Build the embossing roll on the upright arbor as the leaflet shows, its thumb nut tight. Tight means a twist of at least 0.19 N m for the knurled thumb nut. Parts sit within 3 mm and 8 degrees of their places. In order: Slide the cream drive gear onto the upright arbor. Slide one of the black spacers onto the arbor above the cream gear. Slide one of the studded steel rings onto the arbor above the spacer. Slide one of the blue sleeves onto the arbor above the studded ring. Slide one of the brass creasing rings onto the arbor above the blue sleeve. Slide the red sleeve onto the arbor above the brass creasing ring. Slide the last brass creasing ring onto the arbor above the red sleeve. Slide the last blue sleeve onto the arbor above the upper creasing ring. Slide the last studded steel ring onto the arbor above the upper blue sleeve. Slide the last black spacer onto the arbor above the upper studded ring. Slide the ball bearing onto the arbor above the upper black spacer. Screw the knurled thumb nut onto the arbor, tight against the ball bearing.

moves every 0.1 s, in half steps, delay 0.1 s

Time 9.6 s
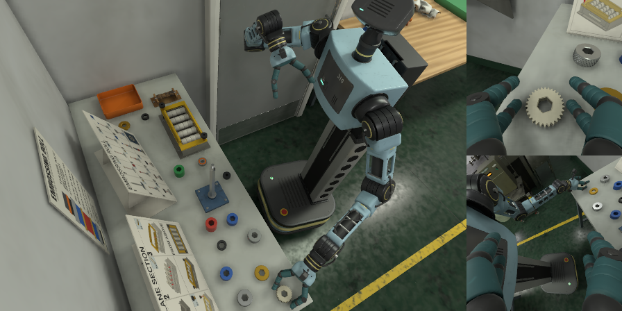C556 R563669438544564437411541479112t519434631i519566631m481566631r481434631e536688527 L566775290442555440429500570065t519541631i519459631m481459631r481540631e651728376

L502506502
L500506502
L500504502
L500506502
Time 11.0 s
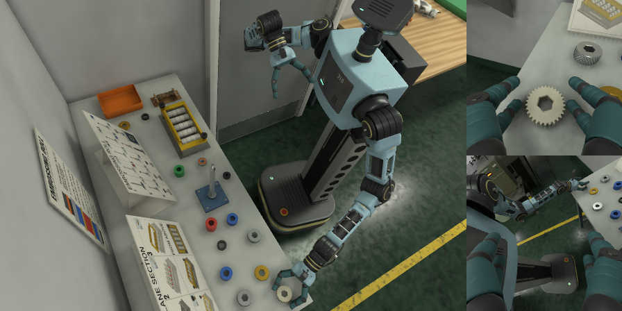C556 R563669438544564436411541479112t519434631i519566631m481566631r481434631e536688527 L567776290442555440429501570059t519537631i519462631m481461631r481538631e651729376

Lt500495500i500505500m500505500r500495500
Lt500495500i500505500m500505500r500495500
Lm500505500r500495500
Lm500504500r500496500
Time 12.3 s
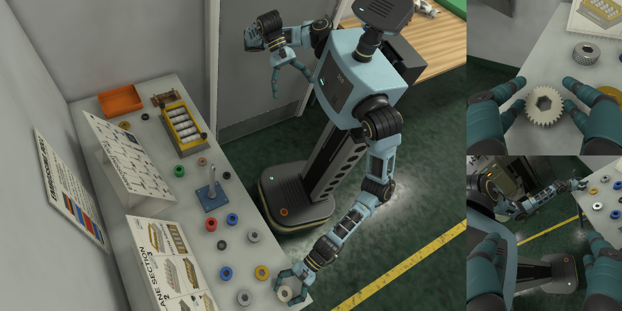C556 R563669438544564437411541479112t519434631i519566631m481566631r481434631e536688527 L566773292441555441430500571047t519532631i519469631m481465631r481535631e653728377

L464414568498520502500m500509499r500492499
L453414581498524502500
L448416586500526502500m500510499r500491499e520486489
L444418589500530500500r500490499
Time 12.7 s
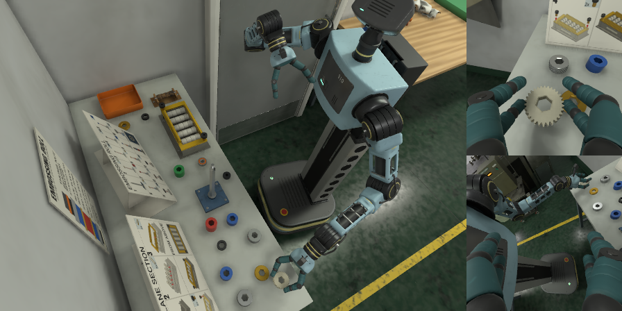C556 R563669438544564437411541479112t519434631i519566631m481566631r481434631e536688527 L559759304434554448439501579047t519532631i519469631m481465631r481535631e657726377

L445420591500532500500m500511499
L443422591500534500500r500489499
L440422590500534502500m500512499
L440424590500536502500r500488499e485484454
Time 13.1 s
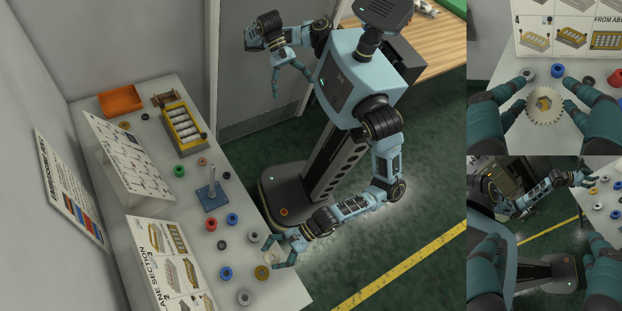C556 R563669438544564437411541479112t519434631i519566631m481566631r481434631e536688527 L549745319426555462455501589047t519532631i519469631m481466631r481535631e658724373

L439424590500536502500m500513498r500487498e478482448
L439426592500536500500
L437426592500536500500r500486498
L437428592500536500500m500514498
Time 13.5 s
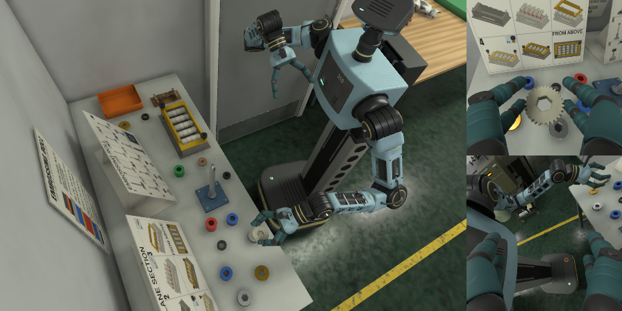C556 R563669438544564436411541479112t519434631i519566631m481566631r481434631e536688527 L537732335419554478474501597047t519532631i519469631m481466632r481535631e653722364

L437428592500536502500r500485498
L435430593500536502500m500515497
L435432593500536502500r500484497e421476450
L433434591500534500500m500516497e410476457
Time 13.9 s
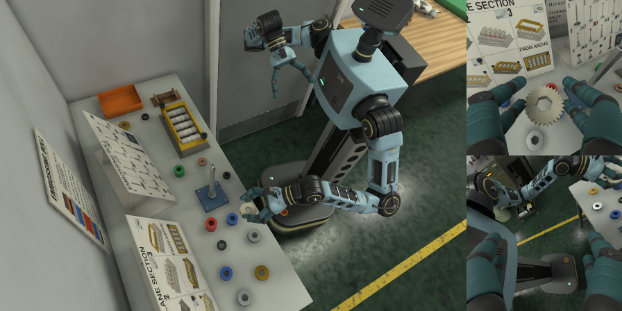C556 R563669438544564437411541479112t519434631i519566631m481566631r481434631e536688527 L525720352416554495495500600047t519532631i519469631m481466632r481534631e640719356

L433436591500534500500r500483497
L429438592500532502500
L427442593500530502500m500517496r500482497
L423450594500526502500
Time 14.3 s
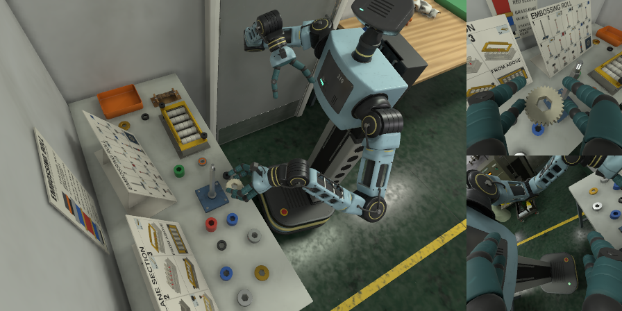C556 R563669438544564437411541479112t519434631i519566631m481566631r481434631e536688527 L513709368417555512514500599047t519532631i519469631m481466632r481534631e622716352

L426464589500524500500m500518496r500481496
L436488570500520500500
L453506548500514502500m500519496r500480496
L475510526
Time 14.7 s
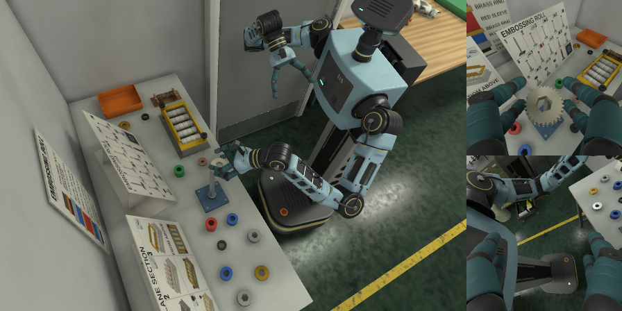C556 R563669438544564437411541479112t519434631i519566631m481566631r481434631e536688527 L500705383420555523527500596047t519532631i519469631m481466631r481534631e607714356

Lr500479496
Lm500520495
Lr500478495
Lm500521495
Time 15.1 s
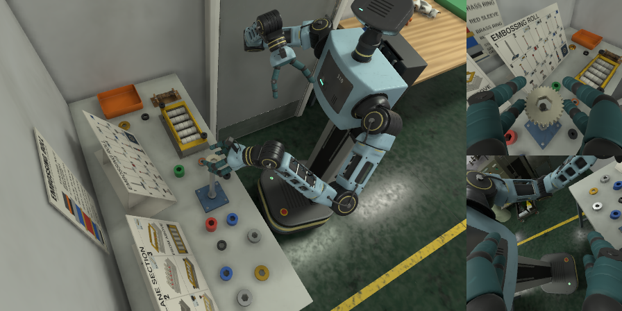C556 R563669438544563436411541479112t519434631i519566631m481566631r481434631e536688527 L498706385420554524529500596047t519532631i519469631m481466631r481534631e606715357

Lr500477495
hold
L502498500m500522495
Lr500476494
Lm500523495
Lr500475494
hold
Lm500524494
Lr500474494
L500502500m500525494
L498506498r500473493
L498510498m500526494
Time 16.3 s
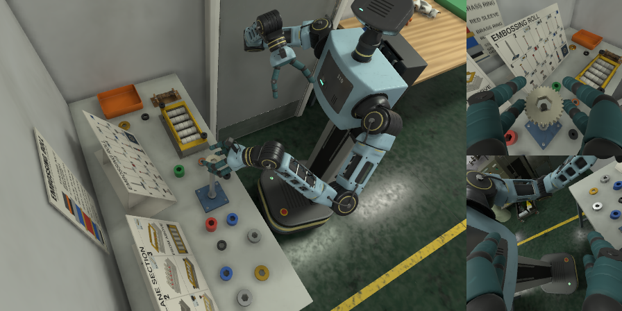C556 R563669438544563436411541479112t519434631i519566631m481566631r481434631e536688527 L497707384420554524529500596047t519532631i519469631m481466631r481534631e606715357

L500510500
L502512502r500472493
L502512502m500527493
L502510502r500472492
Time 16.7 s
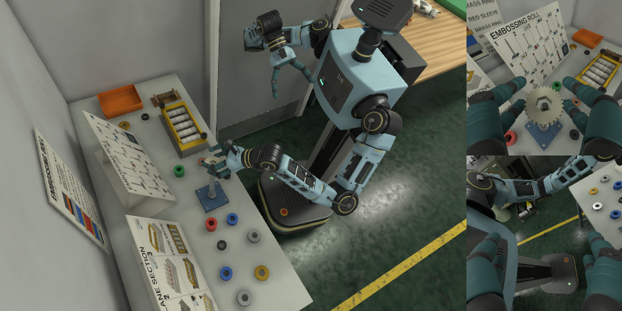C556 R563669438544563436411541479112t519434631i519566631m481566631r481434631e536688527 L497709384420554524529500596047t519532631i519469631m481466631r481533631e607716357

L502510502m500528493r500472492
L502510502r500471492
L502512502m500529492
L502512502
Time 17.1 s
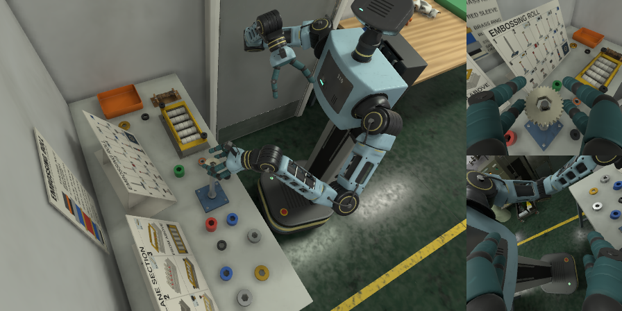C556 R563669438544563436411541479112t519434631i519566631m481566631r481434631e536688527 L497711384420554524529500596047t519532631i519469631m481466631r481533631e608716358

L502512502m500530492
L500510502r500470491
L500510502
L502510502m500531491
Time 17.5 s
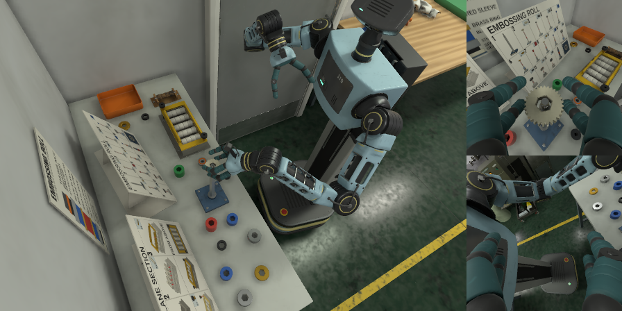C556 R563669438544563436411541479112t519434631i519566631m481566631r481434631e536688527 L497713384420554524529500596047t519532631i519469631m481466631r481533631e609717358

L502510502r500469491
L502510502
L502512502m500532491
L502512502r500468490
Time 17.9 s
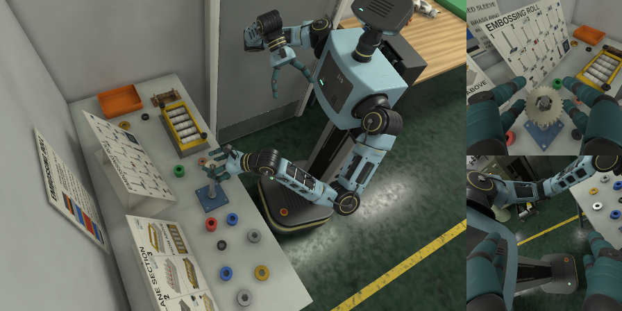C556 R563669438544563436411541479112t519434631i519566631m481566631r481434631e536688527 L497716384420554524529500596047t519532631i519469631m481466631r481533631e609718358

L502512502m500533490
hold
L502504500
L502502500m500534490r500467490
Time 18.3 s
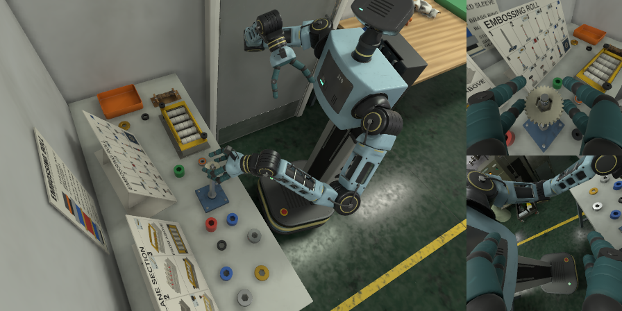C556 R563669438544563436411541479112t519434631i519566631m481566631r481434631e536688527 L497717384419554524529500596047t519532631i519469631m481466631r481533631e610718359

Lr500467489
Lm500534489r500466489
hold
Lm500535489
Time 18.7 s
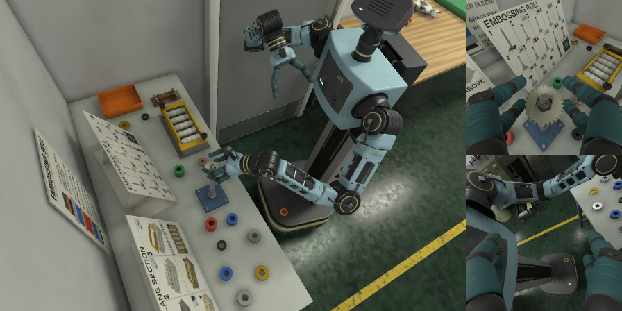C556 R563669438544563436411541479112t519434631i519566631m481566631r481434631e536688527 L497718384420554525529500596047t519532631i519469631m481467631r481534631e610718359

Lt500502500i500498500m500533489r500467489
L502512500i500497500m500533490
L502534500500500498500t500502500r500468489
L502564500m500532490
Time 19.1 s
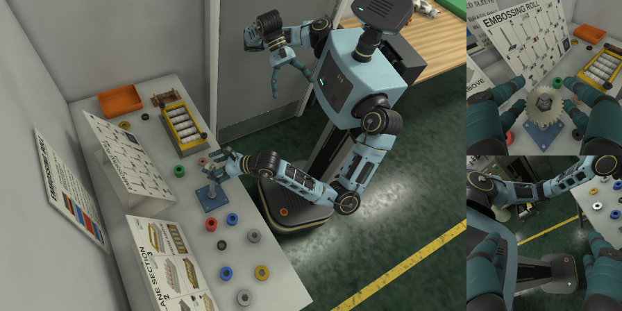C556 R563669438544563436411541479112t519434631i519566631m481566631r481434631e536688527 L497720384420554524529500596051t519533631i519467631m481467631r481534631e611719359

L502588500
L504604499
L504612499498500500500
L504616499
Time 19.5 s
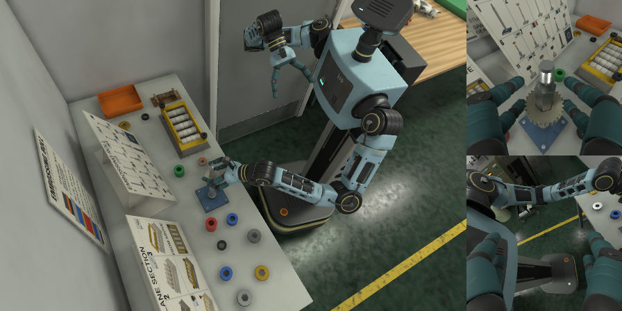C556 R563669438544563436411541479112t519434631i519566631m481566631r481434631e536688527 L497737384420555525529500596052t519534631i519466631m481467631r481534631e615723362

L504616499
L503614497
L503610497e501508514
L503594497m500531490
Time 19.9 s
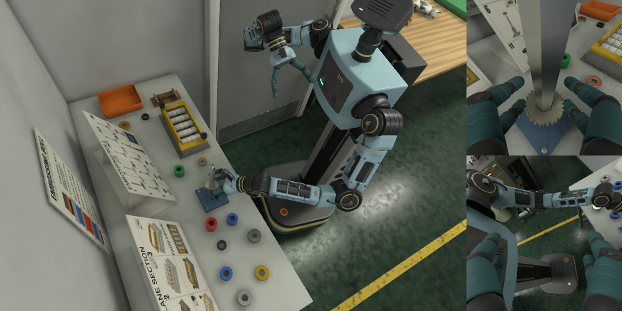C556 R563669438544563436411541479112t519434631i519566631m481566631r481434631e536688527 L497758384420555525530500596052t519534631i519466631m481467631r481534631e617725366

L503572497
L504546499r500468490
hold
hold
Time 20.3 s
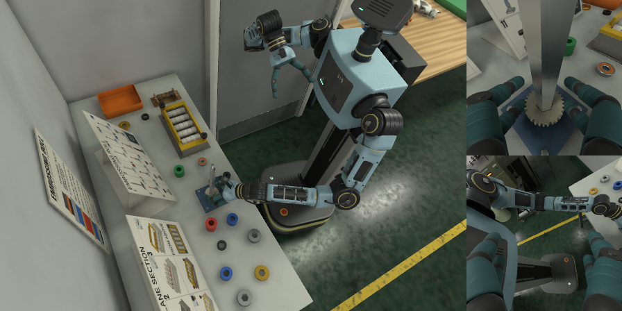C556 R563669438544563436411541479112t519434631i519566631m481566631r481434631e536688527 L497768384420555525529500596052t519534631i519466631m481467631r481534631e617726367

Lm500530490
hold
L502498500500500500500
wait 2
Lm500529491
hold
Lt500510500i500491500m500520495r500476494
Lm500518495r500478494
L503498497i500492500m500516496r500480495
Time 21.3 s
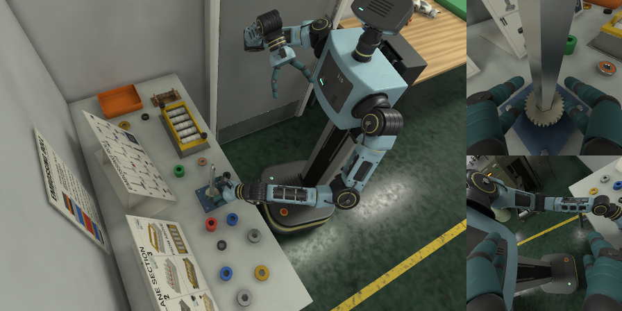C556 R563669438544563436411541479112t519434631i519566631m481566631r481434631e536688527 L497768384420555525529500596060t519539631i519462631m481467631r481534631e616726367

Lm500515497r500481496
Lm500513497r500483496
Lm500511498r500485497
Lm500509498r500486497
Lm500508499r500488498
Lm500506499r500489498
Lm500504500r500491499
Lm500502500r500492499
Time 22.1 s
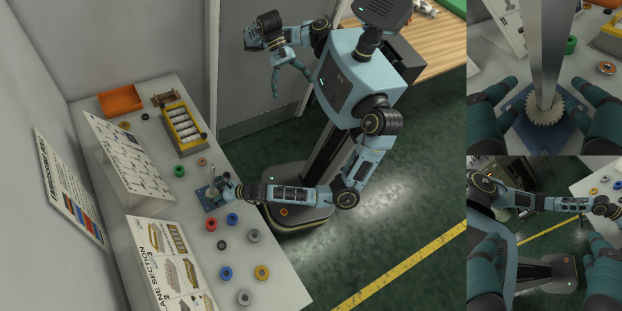C556 R563669438544563436411541479112t519434631i519566631m481566631r481434631e536688527 L497769384420555525529500596071t519544631i519457631m481466631r481535631e617726367

Lm500501500r500494499
Lm500499500r500495500
Lm500497500r500497500
Lm500496500r500498500
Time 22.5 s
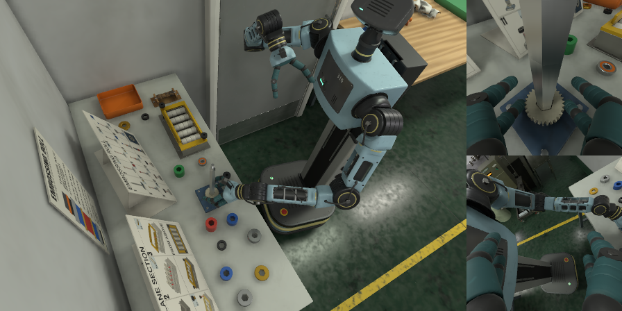C556 R563669438544563436411541479112t519434631i519566631m481566631r481434631e536688527 L497769384420555525529500596071t519544631i519457631m481465631r481536631e617726367

Lm500494500r500499500
Lm500494500r500501500
Lm500495500r500501500
Lr500502500
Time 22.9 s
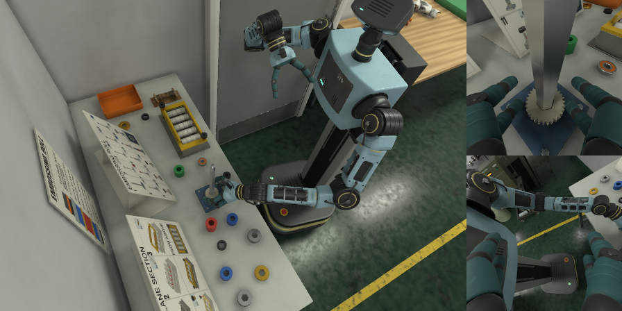C556 R563669438544563436411541479112t519434631i519566631m481566631r481434631e536688527 L497768384420555524529500596071t519544631i519457631m481459631r481538631e617726367

Lm500498500r500502500
Lr500503500
Lr500504500
hold
Lr500503500
L502498502
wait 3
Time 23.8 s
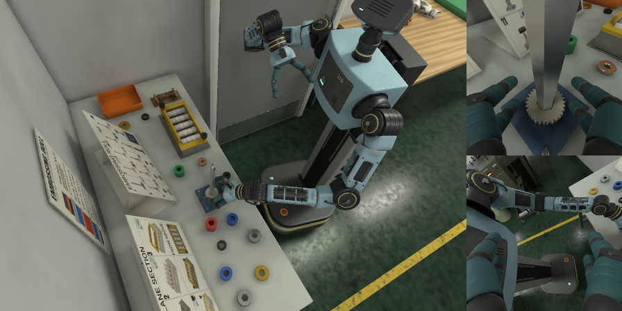C556 R563669438544563436411541479112t519434631i519566631m481566631r481434631e536688527 L497768384420555525529500596071t519544631i519457631m481457631r481543631e617726367

hold
L502496502
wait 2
L502498500
hold
L512496497500498500500
L528490489500494500500
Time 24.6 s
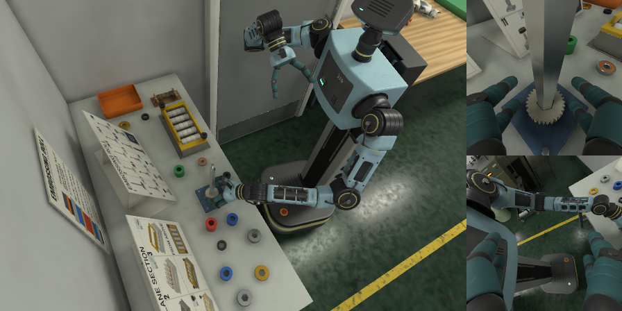C556 R563669438544563436411541479112t519434631i519566631m481566631r481434631e536688527 L497768384420555524529500596071t519544631i519457631m481457631r481543631e617726367

L550484476500488500500
L570478457500482500500
L578476437500476500500
L571476418500470502500
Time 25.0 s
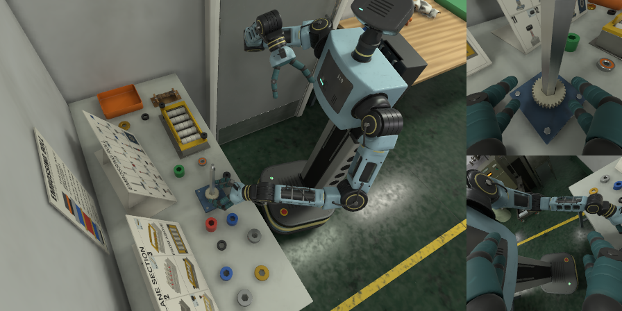C556 R563669438544563436411541479112t519434631i519566631m481566631r481434631e536688527 L507765378419555518521500598071t519544631i519457631m481457631r481543631e630727366

L556482403500466502500
L537488393498466500500
L522494388498468500500
L506500384498470500500
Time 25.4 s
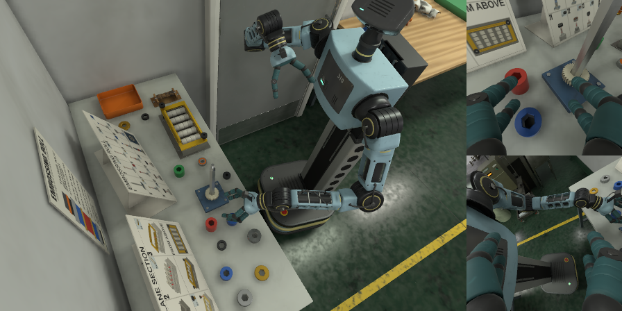C556 R563669438544563436411541479112t519434631i519566631m481566631r481434631e536688527 L516762361416555502502500600071t519544631i519457631m481457631r481543631e638727366

L492506385500474500500
L481510389500482500500e462484470
L474516403e456478461
L475522426e457478467
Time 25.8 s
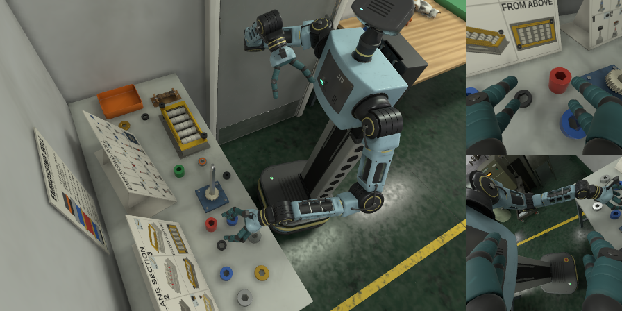C556 R563669438544563436411541479112t519434631i519566631m481566631r481434631e536688527 L514763340417554491489500599071t519544631i519457631m481457631r481543631e633724361

L481520453498496500500e465486479
L490512476e479492490
L498504492e489498498
L502500500500500500500e496500501
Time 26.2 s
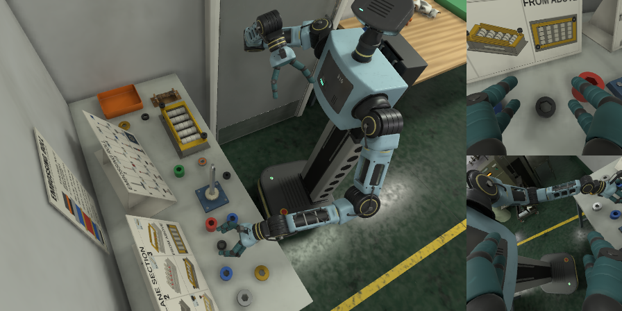C556 R563669438544564436411541479112t519434631i519566631m481566631r481434631e536688527 L510767332417554489487500599071t519544631i519457631m481457631r481543631e629722359

L502498502
hold
hold
Lt500489500i500511500m500511500r500489500
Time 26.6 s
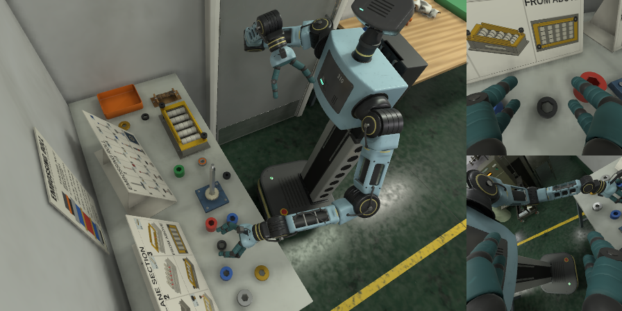C556 R563669438544564436411541479112t519434631i519566631m481566631r481434631e536688527 L511767332417554489487500599071t519544631i519457631m481457631r481543631e629722359

Lt500497500i500505500m500505500r500496500
Lt500497500i500503500m500503500
Lt500495500i500505500m500505500r500495500
Lt500495500r500495500
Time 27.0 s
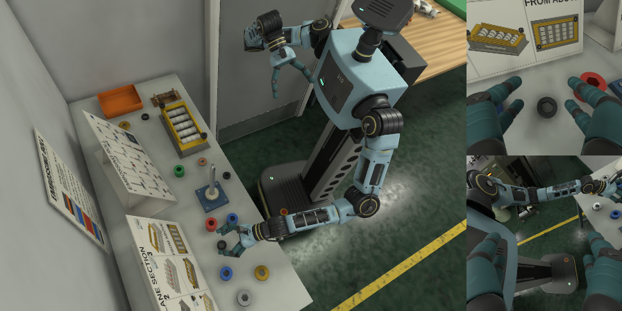C556 R563669438544564436411541479112t519434631i519566631m481566631r481434631e536688527 L511767332417554489487500599059t519538631i519463631m481463631r481538631e629722359

Lt500495500m500505500
Lt500499500i500502500m500502500
Lt500495499i500508499m500508499r500492499
Lt500498500i500503500m500503500r500497500
Lt500494500i500509499m500509499r500491499
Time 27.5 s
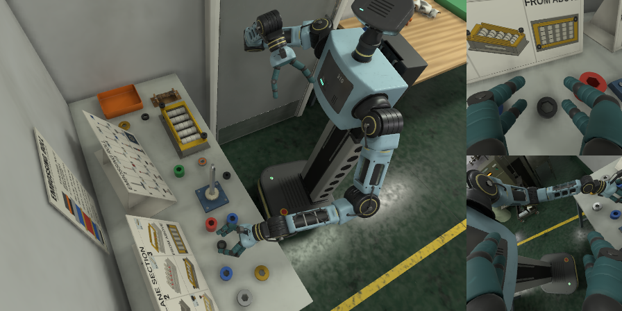C556 R563669438544564436411541479112t519434631i519566631m481566631r481434631e536688527 L511767332417554489487500599046t519531631i519470631m481470631r481531631e629722359

L499506504500498500500t500501500i500498500m500498500r500501500
L495522507500494500500r500502500
L492536510500490500500
L492542508
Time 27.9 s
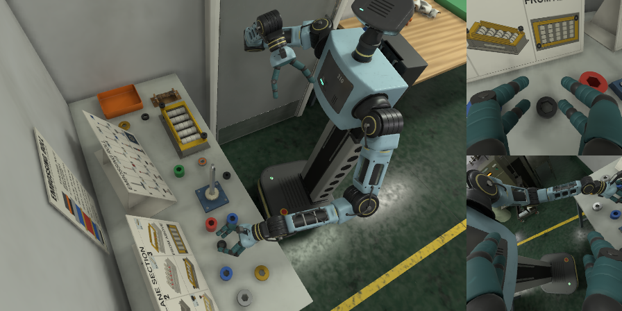C556 R563669438544564437411541479112t519434631i519566631m481566631r481434631e536688527 L510769332417554487485500599045t519531631i519470631m481470631r481530631e627724362

L495534505500494500500
L498520502
hold
hold
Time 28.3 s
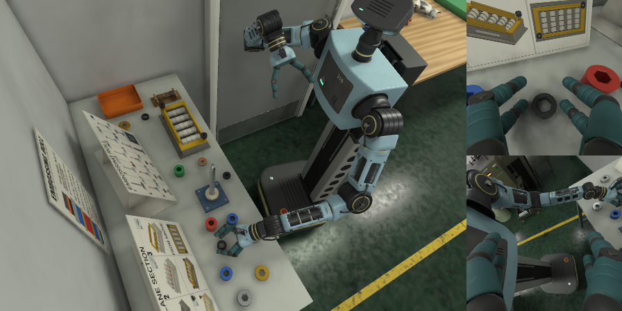C556 R563669438544564436411541479112t519434631i519566631m481566631r481434631e536688527 L509775333417554485482500598047t519532631i519469631m481469631r481531631e625726364

hold
Lt500496500i500504500m500504500r500496500
Lt500490500i500505500r500495500
Lt500496500m500505500
Lt500496500i500505500m500504500r500495500
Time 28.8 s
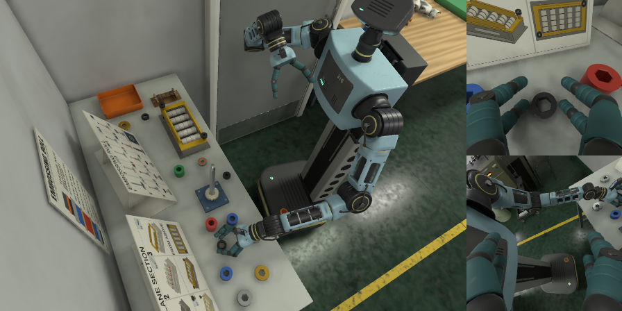C556 R563669438544564436411541479112t519434631i519566631m481566631r481434631e536688527 L509775333418554485481500598037t519526631i519472631m481472631r481528631e625726364

Lt500497500i500505500m500504500r500495500
Lm500504500
Lt500499500i500503499r500497499
Lt500497499i500507498m500509498r500491498
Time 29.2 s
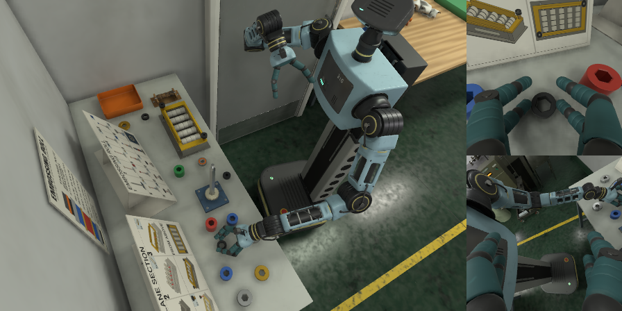C556 R563669438544564436411541479112t519434631i519566631m481566631r481434631e536688527 L509775333418554485482500598029t519522631i519477631m481474631r481525631e625726364

Lt500494498i500511497m500514496r500486496
Lt500493498i500511497m500515496r500485496
hold
Lt500505502i500492503m500503500r500498500
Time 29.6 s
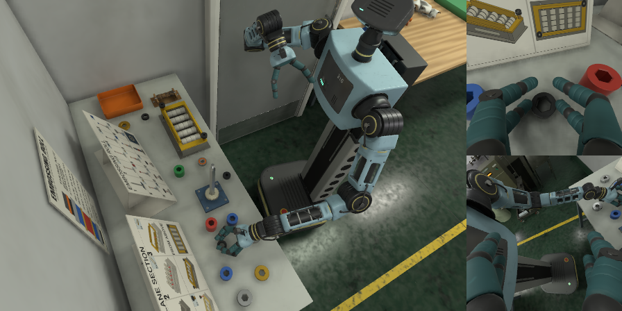C556 R563669438544564436411541479112t519434631i519566631m481566631r481434631e536688527 L509775333418554485482500598013t519517629i519487628m481475631r481524631e625726364

Lm500504500
Li500491503r500497500
L502496502m500506500r500496500
L503474505500502500500r500495499
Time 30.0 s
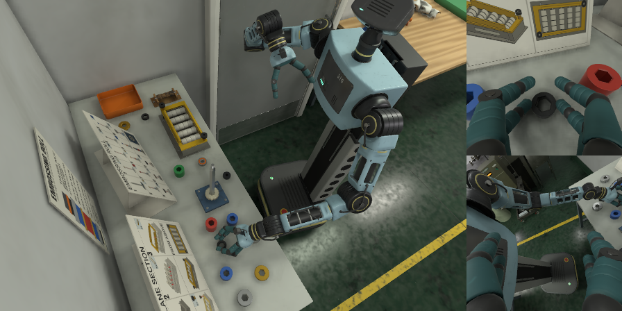C556 R563669438544564436411541479112t519434631i519566631m481566631r481434631e536688527 L509775333418554485482500598027t519522631i519479631m481475632r481525632e625726364

L505446511500506500500m500507499r500494499
L503412524500512500500r500493499
L503390538500516500500m500507498
L499378551500518500500m500508498r500492498e520478469
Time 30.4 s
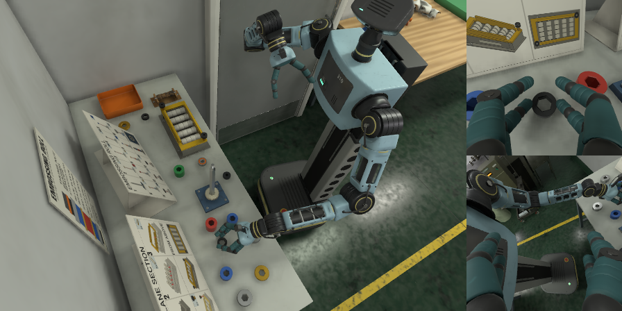C556 R563669438544563436411541479112t519434631i519566631m481566631r481434631e536688527 L509765335417555488486500599028t519522631i519478631m481475632r481525632e629724362

L497376560500520500500
L495378567500524500500m500509498r500491498
L492380572500526502500m500509497
L490382574500526502500r500490497
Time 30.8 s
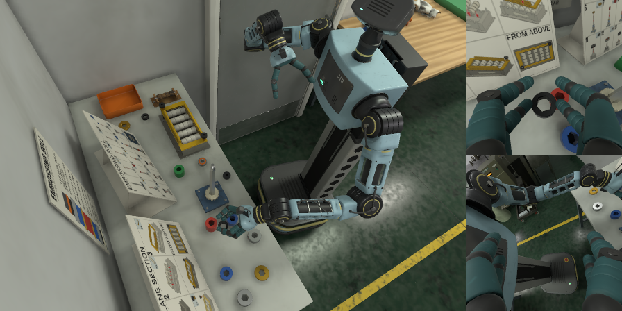C556 R563669438544563436411541479112t519434631i519566631m481566631r481434631e536688527 L509743346417555498498500600028t519522631i519478631m481475632r481525632e630720356

L489384576500526500500m500510497
L488388581500526500500r500489497
L484390584500526500500m500511497r500489497
L483394588500524500500r500488497
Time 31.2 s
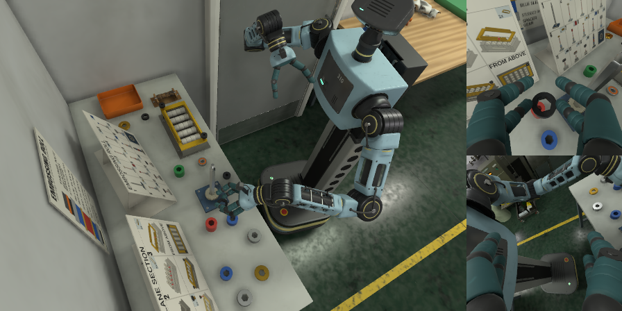C556 R563669438544564437411541479112t519434631i519566631m481566631r481434631e536688527 L506724360417555510513501599028t519522631i519478631m481475632r481525632e623716353

L480398591500524500500m500512497
L474412592500520500500r500487496
L469432589500518502500m500513496
L468468575502514502500
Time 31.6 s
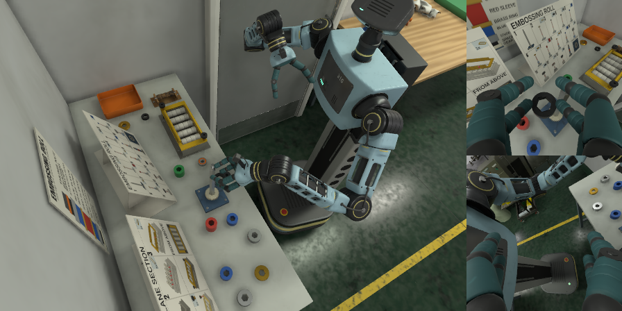C556 R563669438544564437411541479112t519434631i519566631m481566631r481434631e536688527 L502707376419555521526501597028t519522631i519478631m481475632r481524631e610713353

L471502552502510502500m500514496r500486496
L482514527500506500500
Lm500515496
L501502504r500485496
